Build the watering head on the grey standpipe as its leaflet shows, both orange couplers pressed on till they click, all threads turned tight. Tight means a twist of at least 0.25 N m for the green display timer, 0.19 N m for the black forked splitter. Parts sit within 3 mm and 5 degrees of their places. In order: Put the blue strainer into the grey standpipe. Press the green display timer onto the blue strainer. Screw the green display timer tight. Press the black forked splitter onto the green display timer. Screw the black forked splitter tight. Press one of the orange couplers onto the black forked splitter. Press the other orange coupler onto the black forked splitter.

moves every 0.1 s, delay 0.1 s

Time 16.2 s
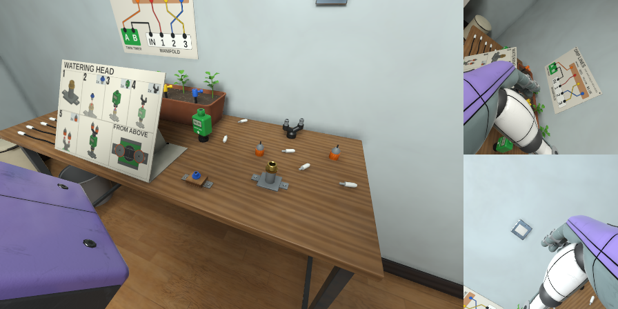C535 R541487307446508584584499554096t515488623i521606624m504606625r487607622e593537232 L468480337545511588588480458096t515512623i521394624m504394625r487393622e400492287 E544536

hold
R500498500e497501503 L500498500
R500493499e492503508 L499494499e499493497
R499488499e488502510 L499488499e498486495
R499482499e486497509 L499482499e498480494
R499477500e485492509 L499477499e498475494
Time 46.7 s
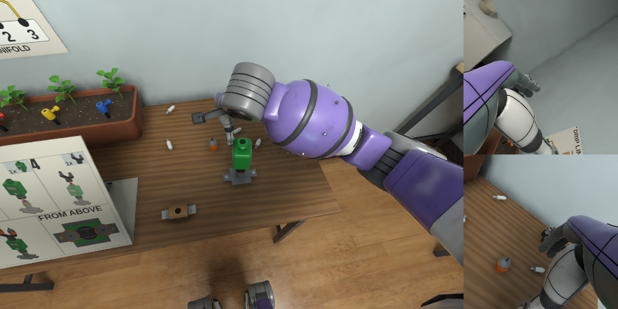C557 R498601336500600500476500597076t517501624i522592626m504592625r487593622e574576293 L389473276450512586583480552096t515512623i521394624m504394625r487393622e402477185 E487558

R532501497500497500500t496500500e534489489
R527501484500497500500t496498500
R520501475500496500500
R508501469500496500500t499496500
R497501469500497500500t500496500
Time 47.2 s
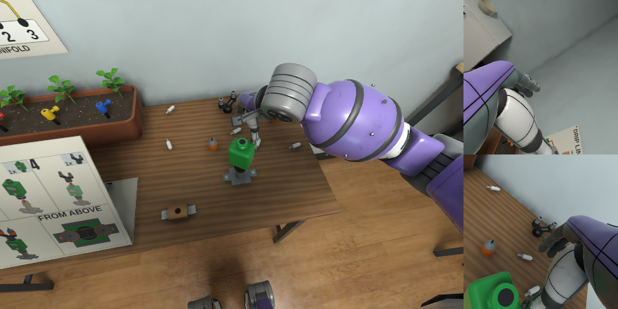C557 R512601333500600500471500596073t513505625i522592626m504592625r487593622e589571287 L389473276450511586583480552096t515512623i521394624m504394625r487393622e402477185 E487558

R485501473499497500500t501496500
R475500478499497500500t502496499
R468500489500497500500t503497499
R468500501500497500500t504499500
R471500513500497500500t504501500
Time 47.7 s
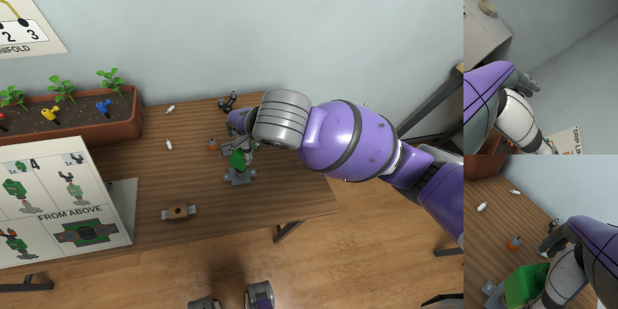C557 R504601321500600500465500594079t512499624i522592626m504592625r487593622e584576287 L389473276450512586583480552096t515512623i521394624m504394625r487393622e402477185 E487558

R477500522500497500500t504503501e479497515
R488500528500497500500
R499500531500497500500t501505501
R512500528500497500500
R522500522501497501500t498505500
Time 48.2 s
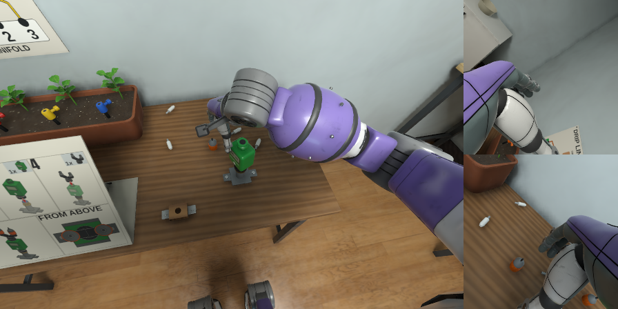C557 R494601332500600499460501592079t518499624i522592626m504592625r487593622e575575293 L389473276450512586583480552096t515512623i521394624m504394625r487393622e402477185 E487558

R529500512501497501500t496503500
R532501501500497500500t495501500
R529501488500497500500t495498500
R522501478500497500500t496496499
R512500471500497500500t498495499
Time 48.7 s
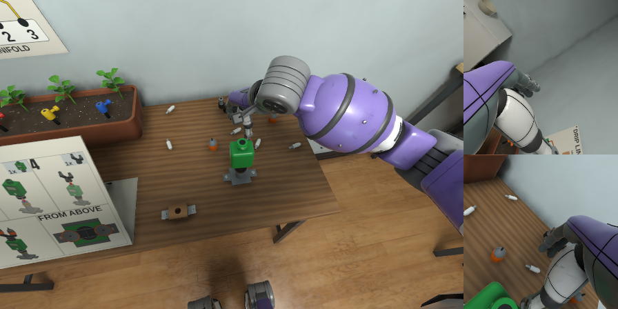C557 R506601337500600500456500590071t516506625i522592626m504592625r487593622e588571289 L389473276450512586583480552096t515512623i521394624m504394625r487393622e402477185 E487558

R501500468500497500500t499495499e510499492
R489500471500497500500t501495500e498504498
R479501475499497500500t502496500
R471500486499497500500t503497500
R468500496500497499500t504500500
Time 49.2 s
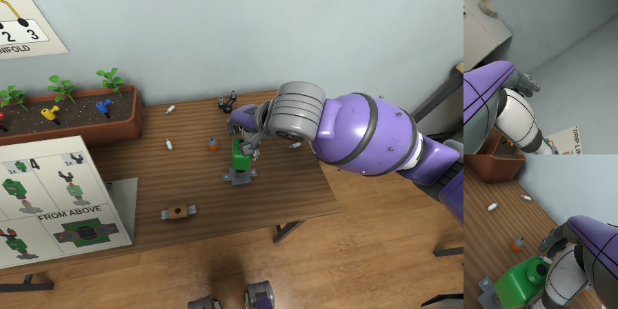C557 R506601321499600500450500587078t511500624i522592626m504592625r487593622e590572285 L389473276450511586583480552096t515512623i521394624m504394625r487393622e402477185 E487558

R469500509500497499500t504501500
R474500519500497500500t504503501
R484500527500497501500t502504501
R495500530500497500500
R508500530500497500500t499505501
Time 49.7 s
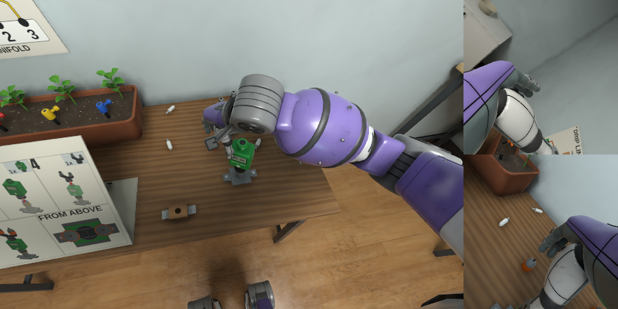C557 R492602326500600499445501584080t517498624i522592626m504592625r487593622e577575292 L389473276450512586583480552096t515512623i521394624m504394625r487393622e402477185 E487558

R518500525501497501500t498504500
R527500515501497501500t496503500
R532501505500496500500e532487491
R531501492500496500500t495498499
R526501481500497500500t496496499
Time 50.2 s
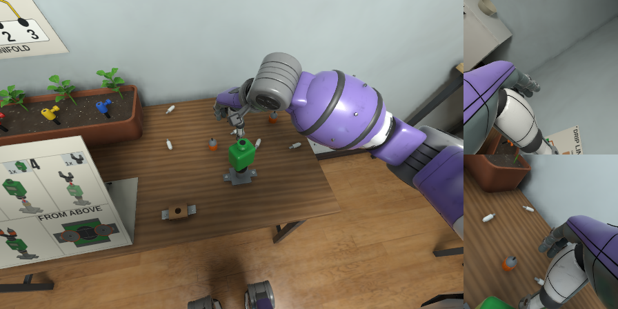C557 R502601336500600500440500580072t517506625i522592626m504592625r487593622e585570291 L389473276450512586583480552096t515512623i521394624m504394625r487393622e402477185 E487558

R517501473500497500500t498495499
R505500469500497500500t500495500
R492500469500497500500t501495500
R483500473500497500500t502496500
R479501481499497500500t503498500
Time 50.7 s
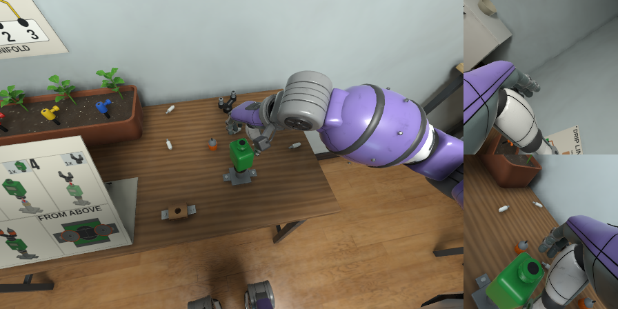C557 R508602325500600500436500577075t512502624i522592626m504592625r487593622e595569285 L389473276450511586583480552096t515512623i521394624m504394625r487393622e402477185 E487558

R479501489499497500500t504499500
R486500496t504501500
Rt504502501
hold
Rt503503501
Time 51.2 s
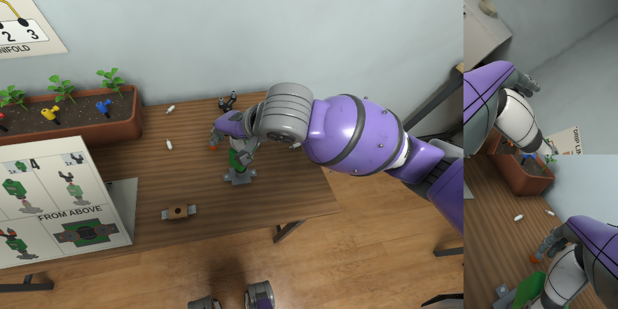C557 R500602318500600500433500574079t515498624i522592626m504592625r487593622e588573287 L389473276450512586583480552096t515512623i521394624m504394625r487393622e402477185 E487558

Rt501501500i499499499m500498500r500499500
R502500501500498500500t500501500i499496500m500495500r500496500
R506500502500496500500i500495500m500495500
R512501503500494499500t499501500i500494500m500495500r500496500
R517503504500492499500t499500500i500495500m500495500r500496500
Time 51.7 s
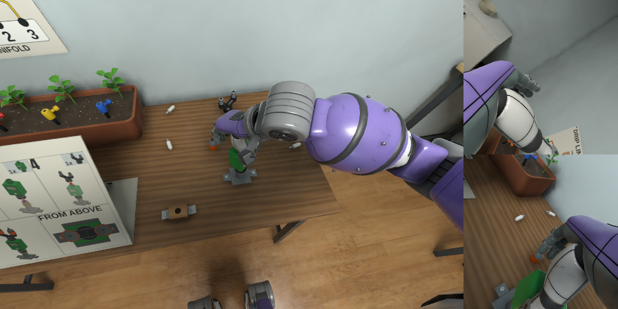C557 R500602318500600500432500573076t516498624i521590625m504589625r487591622e590572286 L389473276450512586583480552096t515512623i521394624m504394625r487393622e402477185 E487558

R515504503501493500500i500495500m500495500r500496500
R510504502500496500500i500495500m500495500r500496500
R505503501500498500500i500495500m500495500r500496500
Ri500495500m500495500r500495500
Ri500495500m500495500r500495500
